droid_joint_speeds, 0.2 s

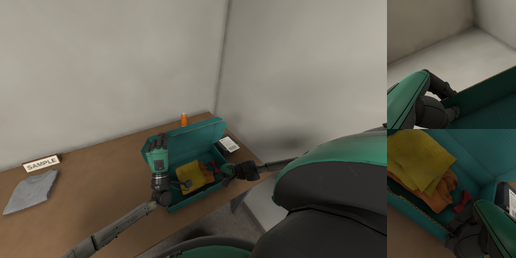R joints 24 82 -78 117 12 -35 76, 294 -323 49, -13 -1 -99, 99 4 -13, 0, tips 15 40 124, 21 53 126, 3 53 125, -12 51 122, -28 49 109. L joints 36 16 -85 82 -102 -75 126, 470 -88 310, 95 -30 5, 5 1 -100, 0, tips 16 -42 123, 25 -56 126, 7 -53 126, -10 -43 56, -22 -41 51. Torso joints 421. Base. Head -26 41. Camera 77 -37 689, 67 -33 -66, -43 -90 0

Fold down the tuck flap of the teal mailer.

[0.00, 0.00, 0.00, 0.00, 0.00, 0.01, 0.00, 1.00, 0.000, 0.000, 0.000, 0.000, 0.000, 0.000, 0.000, 0.000, 0.000, 0.000, 0.000, 0.000, 0.000, 0.000, 0.000, 0.00, 0.00, 0.00, 0.00, 0.00, 0.00, 0.00, 0.81, 0.000, 0.064, 0.015, 0.000, 0.000, 0.000, 0.000, 0.000, 0.000, 0.000, 0.000, 0.000, 0.000, 0.000, 0.000, 0.000, 0.000, 0.000, 0.00, 0.00, 0.00]
